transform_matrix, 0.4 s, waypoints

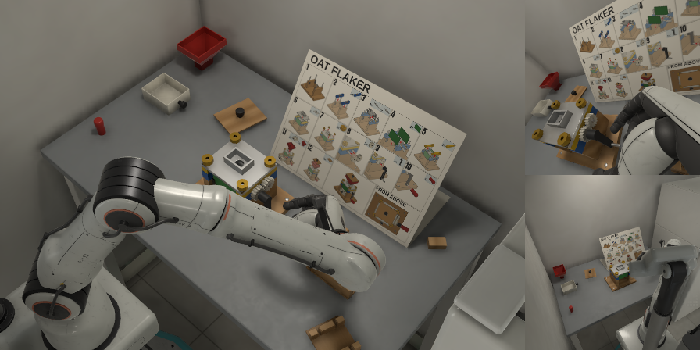R 487 -204 975, -24 83 -50, 95 10 -30, 45, tips 21 19 177, 21 109 178, 9 62 106, -14 57 94, -30 55 84. Base. Camera -110 -724 2101, 45 43 -78, 67 -74 -2
matrix: 0.197 0.949 -0.244 0.487 0.547 0.100 0.831 -0.204 0.814 -0.297 -0.499 0.975; gripper: 0.045; thumb: 0.021 0.019 0.177; index: 0.021 0.109 0.178; middle: 0.009 0.062 0.106; ring: -0.014 0.057 0.094; little: -0.030 0.055 0.084
base: 0.000 0.000 0.000

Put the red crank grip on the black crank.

matrix: 0.241 0.903 -0.355 0.490 0.761 0.052 0.647 -0.213 0.603 -0.426 -0.675 0.977; gripper: 0.034; thumb: 0.022 0.028 0.176; index: 0.022 0.097 0.177; middle: 0.009 0.062 0.105; ring: -0.014 0.057 0.093
